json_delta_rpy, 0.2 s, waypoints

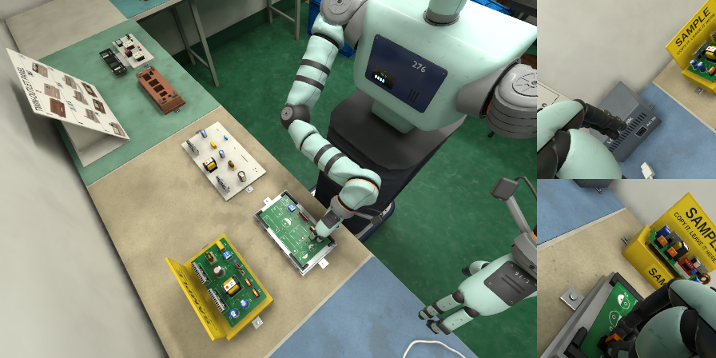R 436 130 45, 8 -1 -100, 99 -7 8, 0, tips 12 34 104, 17 45 105, 3 46 104. L 441 347 346, 0 0 -100, -100 0 0, 81, tips 13 10 103, 18 -89 104, 3 -90 105. Base. Camera 645 225 767, -26 -41 -87, -78 62 -7

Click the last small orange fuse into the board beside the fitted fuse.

{"right": {"position": {"x": 1.2, "y": -1.3, "z": 2.7}, "rotation": {"roll": 0.1, "pitch": 0.6, "yaw": 0.5}, "thumb": {"thumb_x": 5.3, "thumb_y": 24.5, "thumb_z": -11.8}, "index": {"index_x": -0.5, "index_y": -15.7, "index_z": -7.5}, "middle": {"middle_x": 1.2, "middle_y": -7.9, "middle_z": -3.8}}, "left": {"position": {"x": 1.2, "y": -0.3, "z": -0.2}}, "base": {"forward": 0.0, "left": 0.1, "turn_left": 0.0}}
